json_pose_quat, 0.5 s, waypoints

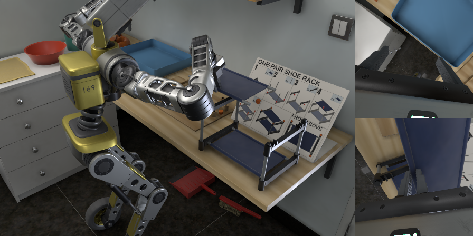R 367 -272 254, 41 7 -91, 90 16 41, 12. L 344 593 262, 18 23 -96, 55 -83 -9, 110. Base. Camera -345 -1169 859, 43 72 -55, 85 -52 -1
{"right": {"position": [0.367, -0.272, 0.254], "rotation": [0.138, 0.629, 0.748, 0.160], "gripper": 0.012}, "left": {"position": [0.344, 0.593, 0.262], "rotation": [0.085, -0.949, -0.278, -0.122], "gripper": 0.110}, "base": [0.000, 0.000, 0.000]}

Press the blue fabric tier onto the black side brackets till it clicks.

{"right": {"position": [0.344, -0.409, 0.242], "rotation": [0.133, 0.632, 0.748, 0.153], "gripper": 0.000}, "left": {"rotation": [0.086, -0.949, -0.278, -0.123]}}
